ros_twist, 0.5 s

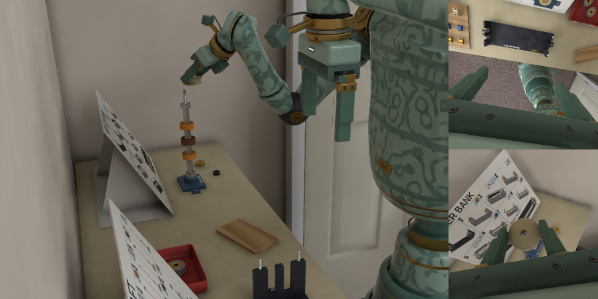R 507 -408 335, 51 -57 -65, -75 -66 0, 50. L 421 278 419, 1 -1 -100, 1 -100 1, 110. Base. Camera 722 959 671, -20 -91 -37, -97 23 -4

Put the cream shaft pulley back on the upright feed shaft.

right_twist: {linear: {x: 0.036, y: -0.031, z: -0.030}, angular: {x: 0.00, y: -0.01, z: 0.02}}
right_gripper: {position: 0.042}
left_twist: {linear: {x: 0.000, y: 0.000, z: 0.000}, angular: {x: 0.00, y: 0.00, z: 0.00}}
left_gripper: {position: 0.110}
cmd_vel: {linear: {x: 0.000, y: 0.000}, angular: {z: 0.000}}
